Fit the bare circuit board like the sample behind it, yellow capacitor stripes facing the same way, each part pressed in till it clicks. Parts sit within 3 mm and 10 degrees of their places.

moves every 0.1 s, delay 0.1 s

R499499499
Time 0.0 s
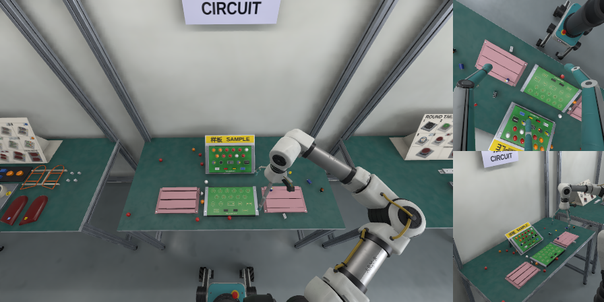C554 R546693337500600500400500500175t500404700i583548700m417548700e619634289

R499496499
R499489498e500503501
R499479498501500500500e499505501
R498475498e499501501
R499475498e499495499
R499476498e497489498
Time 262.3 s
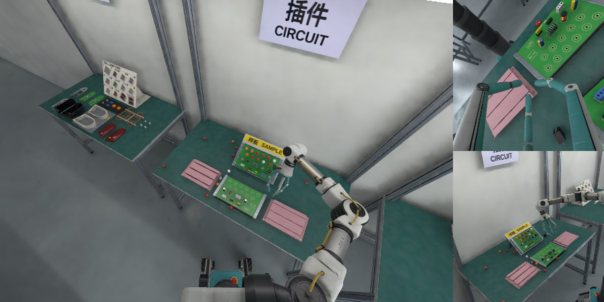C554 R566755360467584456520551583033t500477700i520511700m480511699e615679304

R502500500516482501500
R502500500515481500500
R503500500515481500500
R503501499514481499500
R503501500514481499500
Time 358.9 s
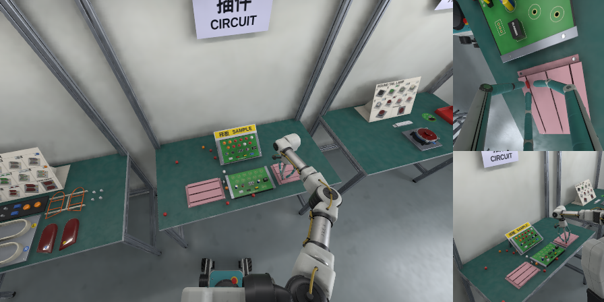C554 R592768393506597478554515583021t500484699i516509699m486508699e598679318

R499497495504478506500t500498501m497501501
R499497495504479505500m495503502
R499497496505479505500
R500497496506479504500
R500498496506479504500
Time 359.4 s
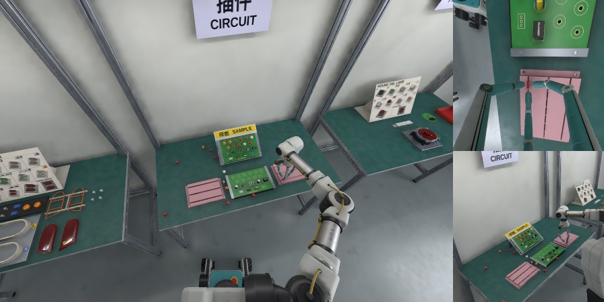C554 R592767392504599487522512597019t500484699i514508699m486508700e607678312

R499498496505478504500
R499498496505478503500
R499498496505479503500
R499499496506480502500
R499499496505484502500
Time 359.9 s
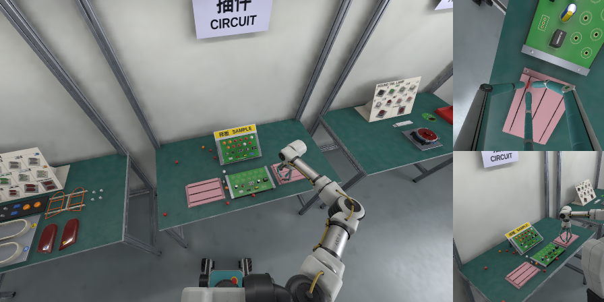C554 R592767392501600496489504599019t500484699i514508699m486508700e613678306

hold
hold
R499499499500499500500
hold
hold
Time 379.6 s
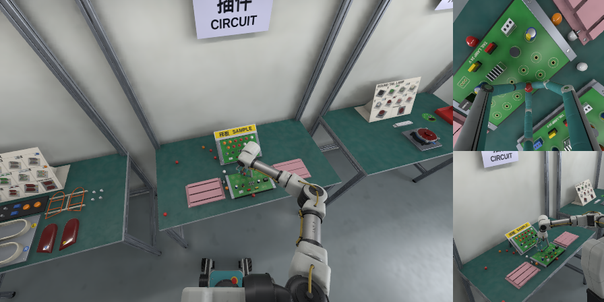C554 R529770400496600506450493586013t500488698i512507699m489506699e587684323

R499507499t500523491i468481483m535481481
R499508499t500526489i464478480m539479478
R499509499t500530488i461477477m542477475
R499509498
R499508498
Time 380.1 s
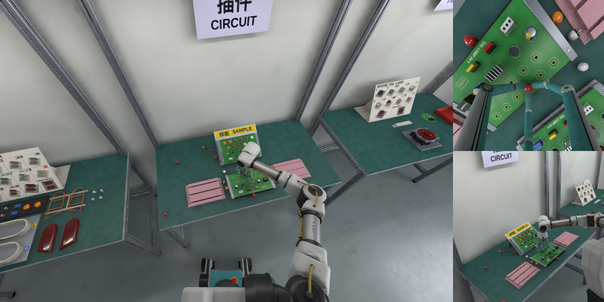C554 R529771401496600507450492587012t500488698i511507698m489506699e587685324

R499504498t500529488i461477477
R499500498
R499496498
R499493498
R499492498
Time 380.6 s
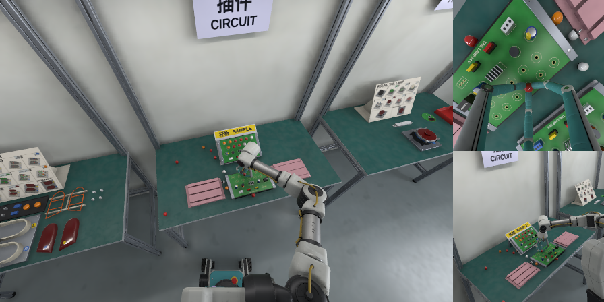C554 R529771400497600506450493587012t500488698i511507698m489507699e587684323

hold
hold
R499495498t500522492i469481484m533482483
R499497498t500508498i489493496m512494496
R499498498t500499500i501500500m499500500
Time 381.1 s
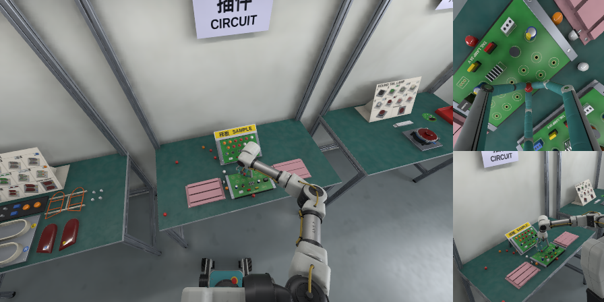C554 R529770399497600506450493587013t500488698i512507698m489507699e587684322

Rt500499500i501501500m499500500
Rt500498499i501500499m499500499
Rt500498499i501500499m499500499
Rt500497500i502501500m499501499
R499498499t500499500i502501500
R499494499i501500500
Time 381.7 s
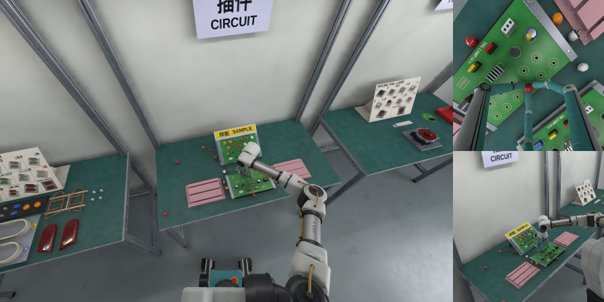C554 R529770399496600506450493586020t500484698i514509698m485509699e587684322

R499489499t500500501m499500500
R499483499t500499501m498501500
R498478499t500497501i502501501m497501500e502488503
R495471500500502500500t500496501
R489466502499504499500i502501501
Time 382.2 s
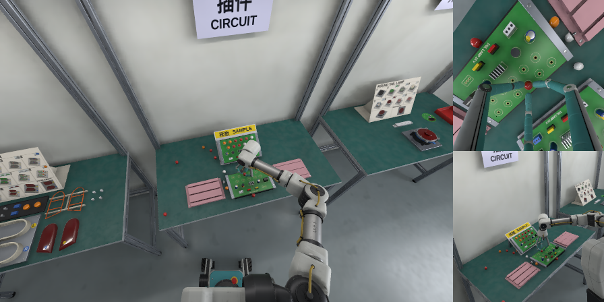C554 R529766399496600506450493586023t500483699i515509698m483510699e588682323

R474469505498506499500
R458476508497508499500i501500500
R447486510497510499500
R443494511498510499500
R445502510498510499500e441498515
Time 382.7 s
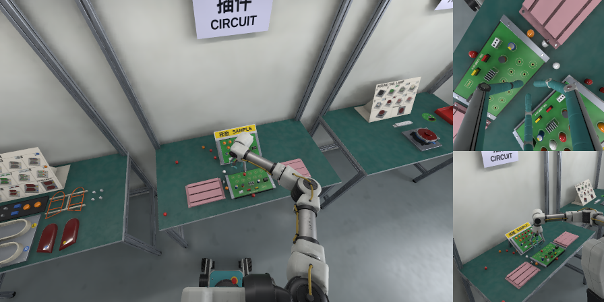C554 R517755402498600504459496591028t500480700i518510699m482510699e577677329

R449509509498510499500
R459515507499509499500
R469519505499507499500
R482521503500505499500
R492519501
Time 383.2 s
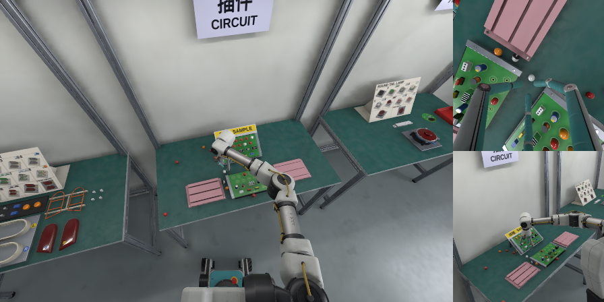C554 R497759406500600500472500596028t500480700i518510699m482510699e554678333

R498512499
hold
hold
R499499499
hold
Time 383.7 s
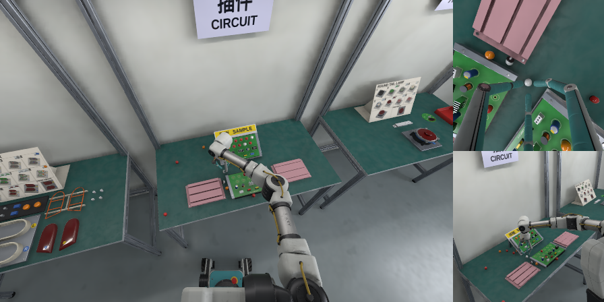C554 R495764407500600500474500597028t500480700i518510699m482510699e550680332

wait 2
R499503499
R499507499
R500511499
R500512499
R500513499
R499513499
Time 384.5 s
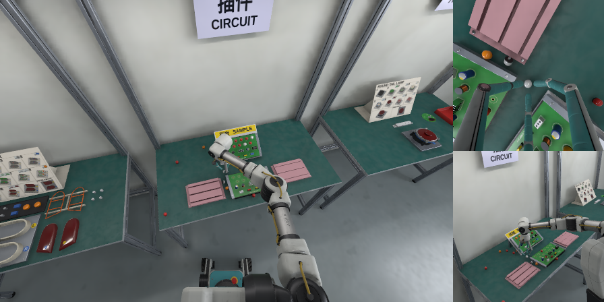C554 R495768407500600500474500597028t500480700i518510699m482510699e549682332

R499512499
R500510498
hold
hold
R499499499
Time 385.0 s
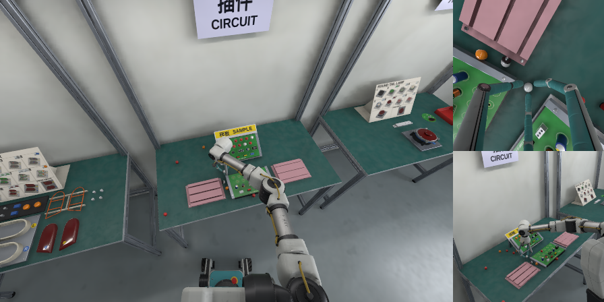C554 R495773406500600500474500597028t500480700i518510699m482510699e547685331

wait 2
Rt500503500i498499500m502499500
Rt500505500i496498500m504498500
Rt500505500
Rt500505500i496498500m504498500
Rt500505500i496498500m504498500
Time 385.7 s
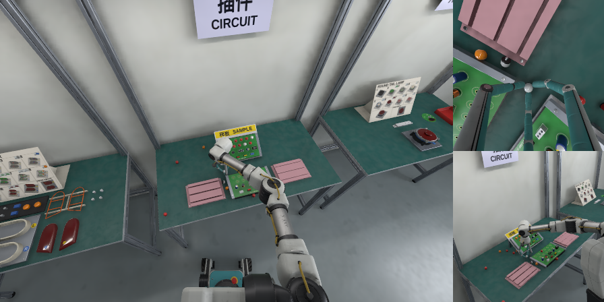C554 R495773407500600500474500597019t500485700i514508699m486508699e547685331

Rt500505500i496498500m504498500
Rt500506497i493495497m507495497
Rt500518492i477486489m523486489
Rt500530486i463478479m537478479
Rt500533485i460477477m540477477
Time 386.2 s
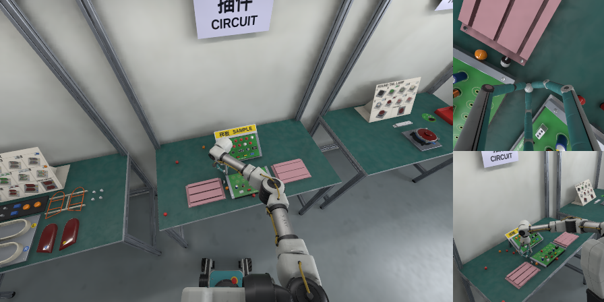C554 R495773407500600500474500597014t500488699i512507699m488507699e547685331

Rt500531486
Ri460476477
Rm540476477
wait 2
R501489498500501500500
R505480498500502500500
R518471495501504500500e531487504
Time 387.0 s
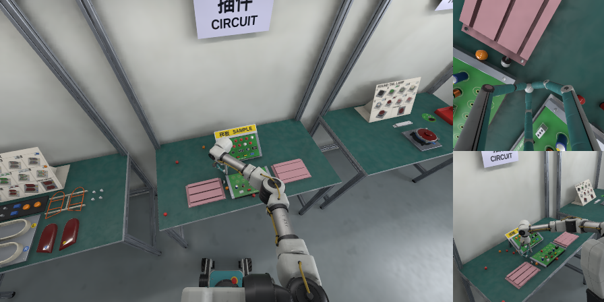C554 R496772406500600500475500597012t500489698i511507699m488507699e547685331

R534470490501506500500
R548472487502507500500
R557476485502508500500
R561481484501508500500
R562486483501509500500e560496482
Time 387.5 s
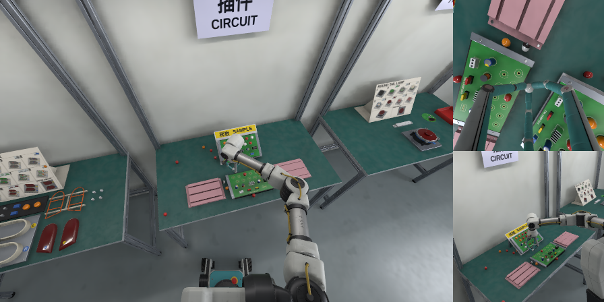C554 R513760403500600504484496599012t500489698i511507699m488507699e569680330

R561490483501509500500e557496479
R558494484502508500500e552497477
R552499486502507500500e544499477
R544503488501506500500
R531509491500504500500
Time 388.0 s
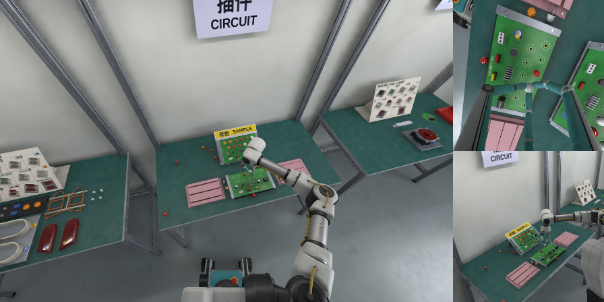C554 R538758397500600507497493600012t500489698i511507699m488507699e594679321

R518512494500503500500
R507510497
hold
Rt500529487i460476476m541477476
hold
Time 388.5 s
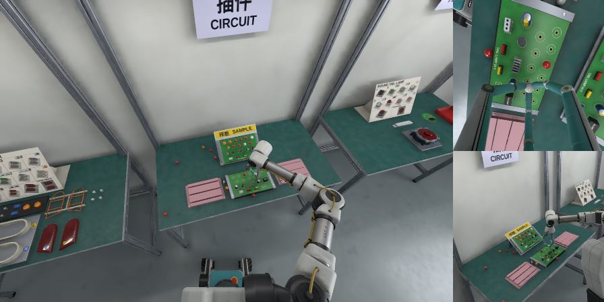C554 R545762395500600507500493600012t500489698i511507699m488507699e600681317

hold
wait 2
R500506499
R500513499
R500518499
R500516499
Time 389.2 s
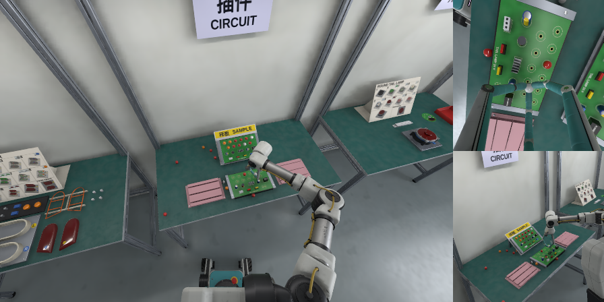C554 R545764395500600507500493600012t500489698i512507699m489508699e600682317

R500512499
R500507499
R499504499
R499503499501500500500
hold
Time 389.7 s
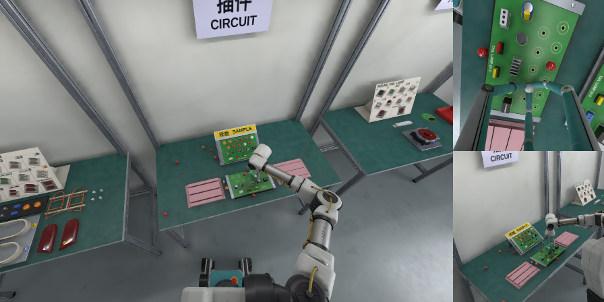C554 R546769395500600507500493600012t500489698i512507699m489508699e599684316

R499502499
R499502499
hold
hold
hold
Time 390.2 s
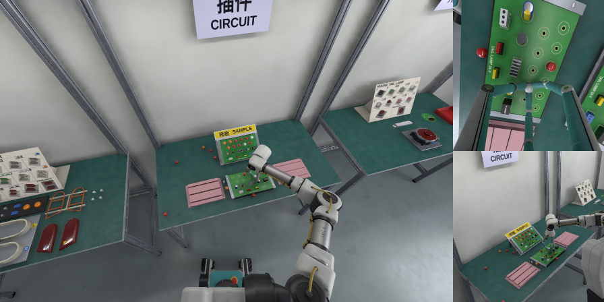C554 R546770395500600507500493600012t500489698i512507699m489507698e599685316

hold
Rt500529488i459477476m540476476
hold
hold
R500502499
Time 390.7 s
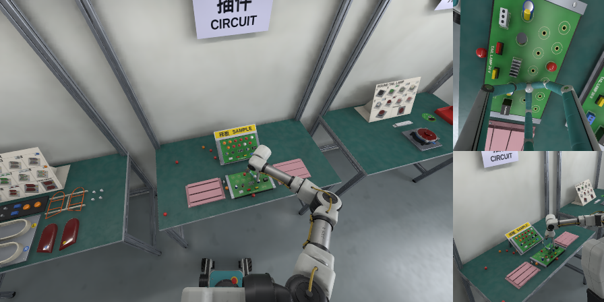C554 R545770395500600507500493600012t500489698i511507699m488507698e599685316

R500504499
R500506499
R500508500
R500510500
R500511500
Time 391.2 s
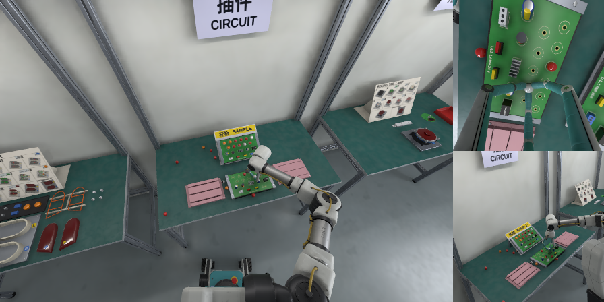C554 R546771396500600508500492600012t500488698i511507698m488507698e599685317

R500511499t500532485i461477478m539478478
hold
R500506499
R500502499
R500498500
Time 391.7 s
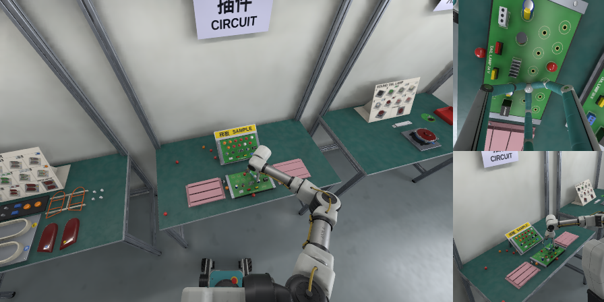C554 R546771396500600508500492600012t500488698i511506698m488506698e599686317

R500495499
R500494499
hold
hold
R499496499500500500500t500524490i469482485m530483485
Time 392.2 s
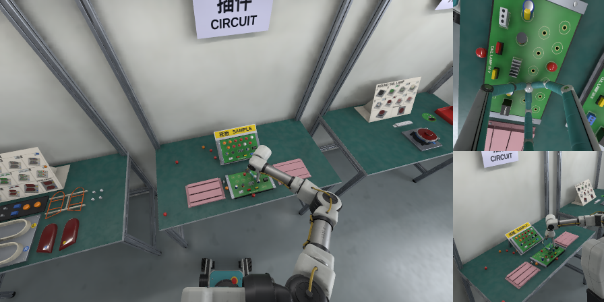C554 R546770394500600507500493600012t500488698i511507698m489507698e599685315

R499498500t500508497i489494496m511494496
Rt500499500i501500500m499500500
Rt500499500i501501500m499501500
Rt500499500i501501500m499501500
Rt500499500i501501500m499501500
Ri501501500m499501500
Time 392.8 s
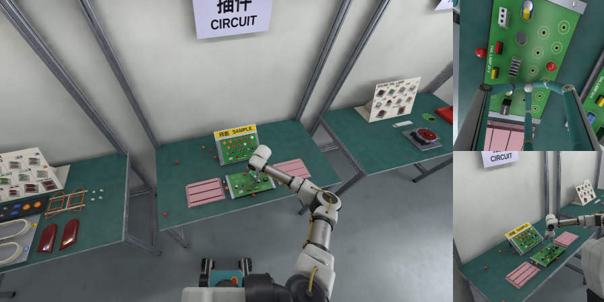C554 R546770395500600507500493600019t500484698i514508699m486508699e599685316

R499498498t500500499
R499495498
R499490498e502493502
R499483499t500499501i501501500m499501500
R500477498t500496501i503502500m497502500
R499469492499498500500t500496501
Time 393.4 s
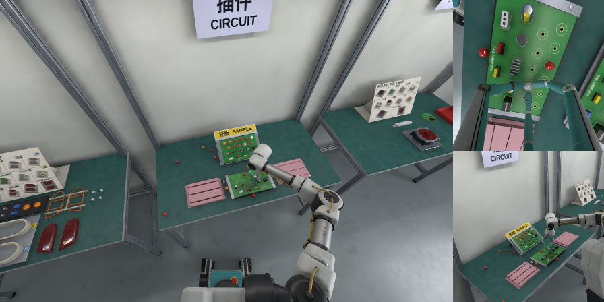C554 R546767395500600507500493600021t500484698i515509699m485509699e600683316

R497465483499495500500t500497501
R494470466498492499500t500498501m499501501
R492479450497489499500
R491492440496488499500e524496482
R491502439496488500500
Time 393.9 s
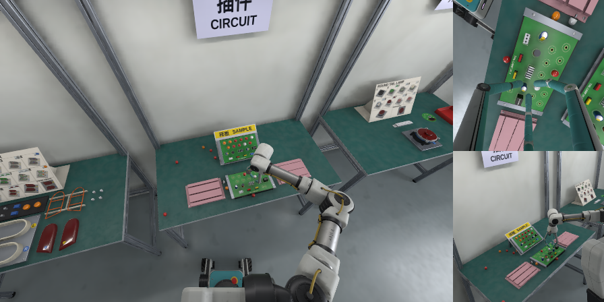C554 R544755382500600505490495599028t500479699i518510699m482511700e606678313

R493512447496489500500
R494518458496491500500
R496522474497493500500
R497521487
R498514495499498500500
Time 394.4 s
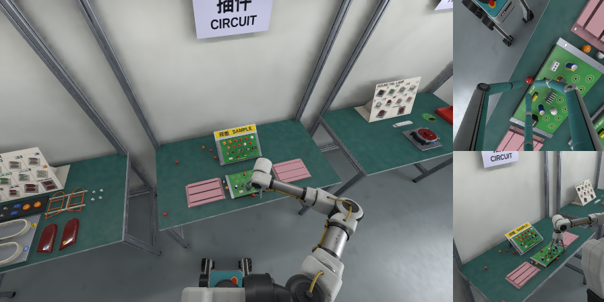C554 R541761363500600501475499597028t500479699i518510699m482511700e613680306

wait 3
R499499499
hold
hold
R499504499
R499508499
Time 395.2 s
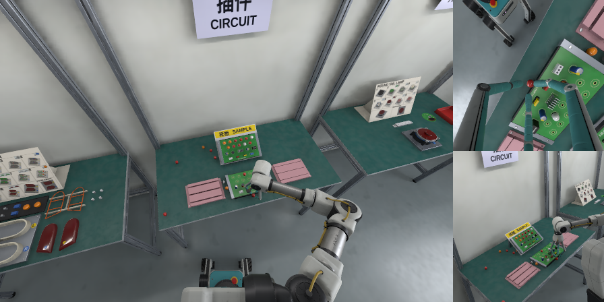C554 R541764363500600500475500597028t500479699i518510699m482511700e613682306

R500512499
R500512499
R499513499
R499513499
R499512499
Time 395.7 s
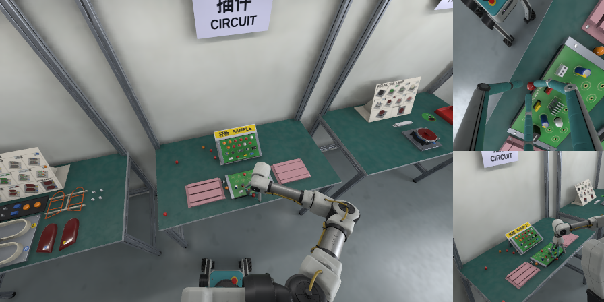C554 R541770363500600500475500597028t500479699i518510699m482511700e612684306

R500510499
R499506499
hold
Ri501501501
hold
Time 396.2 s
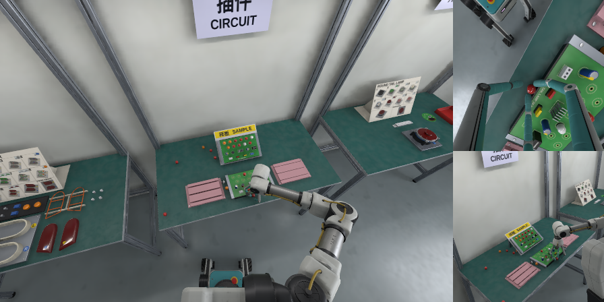C554 R541774362500600500475500597028t500479699i518510699m482509700e611686305

hold
Rt500505500i496498500m505498500
Ri495498500
R499499500500500499500t500505500m505498500
Rt500505500i500501500m501500500
Rt500505500
Rt500505500
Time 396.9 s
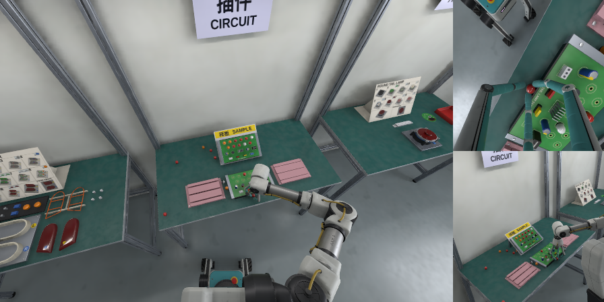C554 R541773363501600500475500597019t500487699i516508700m485508700e611686306

Rt500505500
Rt500505500i499500500
Rt500505500
Rt500503499i494497498m506496498
Rt500509496i485492495m516491494
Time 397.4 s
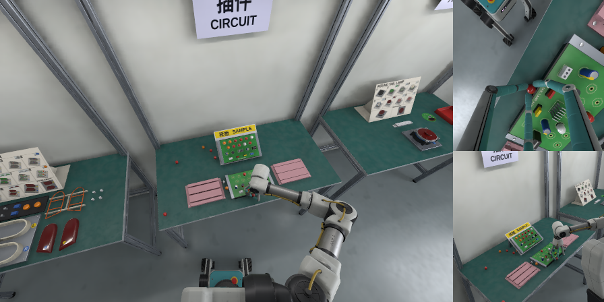C554 R541774363501600500475500597016t500493700i516509700m485509700e611686306

Rt500516492i476487490m524486489
Rt500518492i475486489m525487489
Ri477491491m526488489
Rt500516494i482499494m526492490
Ri482495493m520494492
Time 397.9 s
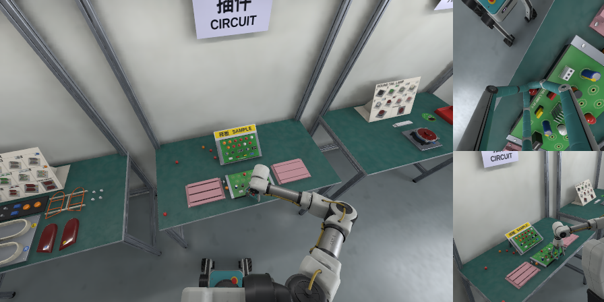C554 R541774362501600499474501597000t500497697i508499696m492499696e611687306

hold
Rt500494502i500505503m501505503
Rt500486502i507509503m494509503
Rt500482502i510511503m490511502
Ri510512502m490512501
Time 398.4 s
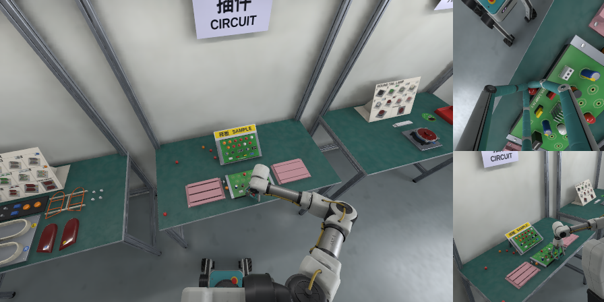C554 R541774362501600499475501597009t500488699i511502698m490500698e611686306

Ri507508501m493511501
Ri503503500m497504500
R499498499i503504501
hold
R499499500m499503501
R499499501m499503501
hold
Rm499504501
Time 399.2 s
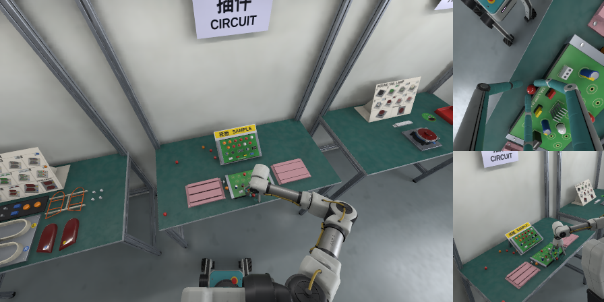C554 R541774363501600500475500597029t500479700i519510699m482510699e611686306

Ri501504501
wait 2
Ri499502500m500502500
Rt500506498i493497498m507497498
R499499501t500512496i484492495m515492495
Rt500518494i477488491m523488491
Rt500515495i478489491m521489491
Rt500507498i483493494m517494494
Rt500505499i484494494m516495495
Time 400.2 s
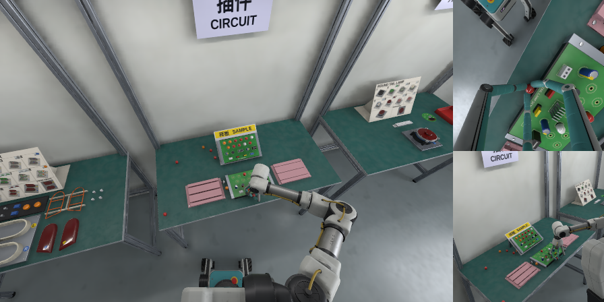C554 R541774363501600500475500597012t500490696i513505698m486504697e611686306

Rt500504499i485495495m515495495
Rt500503499i486495495m514496495
Ri487496496m513497496
Rt500502499i489497496m512497496
hold
Rt500502500m511498497
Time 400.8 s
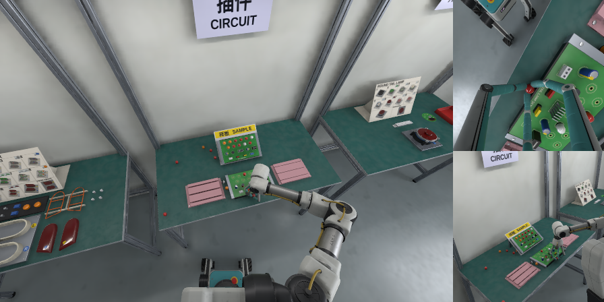C554 R541774363501600500475500597013t500489696i514505698m486505698e611686306

R499498498t500503499i487496495m513497496
R500497497t500504499i485495495m514496495
R500497496i486496496
R500498495t500503499i487496496m513497496
R500499494i487497496
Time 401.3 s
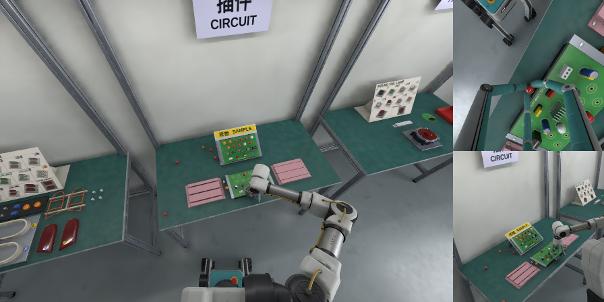C554 R541773362501600500475500597013t500489696i514505698m486505698e611686305

R501500494t500502499i488497496m512498496
hold
R500500498t500501500i494499499m506499499
Rt500500501i500499500m500499500
Rt500499500i501500500m499500500
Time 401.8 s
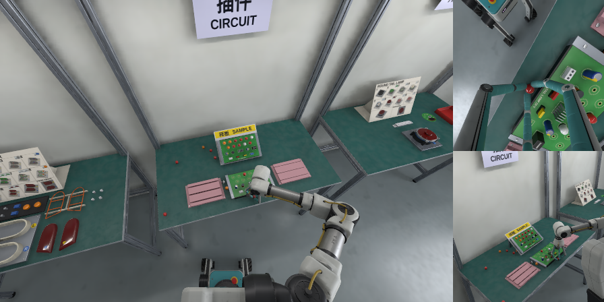C554 R542774361501600500475500597014t500489696i514505698m486505698e612686304

Rt500498500i501501500m499501500
Ri501501500m499501500
hold
hold
Rt500498500i501501500m500501500
